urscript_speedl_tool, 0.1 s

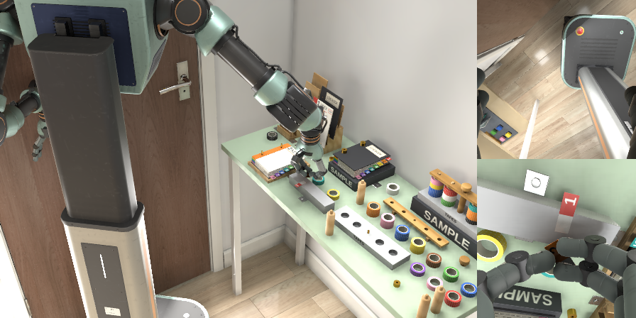R 205 1150 1506, 4 99 10, -78 -3 63, 0, tips 0 -10 129, 12 8 131, -12 4 129. L -579 1067 1504, -1 100 0, 98 1 -20, 126, tips 0 75 145, 12 -74 147, -12 -74 147. Base. Camera 1206, -1 58 81, 100 2 0

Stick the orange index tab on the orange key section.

speedl(in_tool([-0.117, 0.105, 0.002, -0.11, 0.05, -1.05]), a=5) # right
rq_move(255) # right
set_thumb([0.000, 0.000, 0.000]) # right
set_index([0.000, 0.000, 0.000]) # right
set_middle([0.000, 0.000, 0.000]) # right
speedl(in_tool([0.000, 0.000, 0.000, 0.00, 0.00, 0.00]), a=5) # left
rq_move(0) # left
set_thumb([0.000, 0.000, 0.000]) # left
set_index([0.000, 0.000, 0.000]) # left
set_middle([0.000, 0.000, 0.000]) # left
set_base([0.000, 0.000, 0.00])
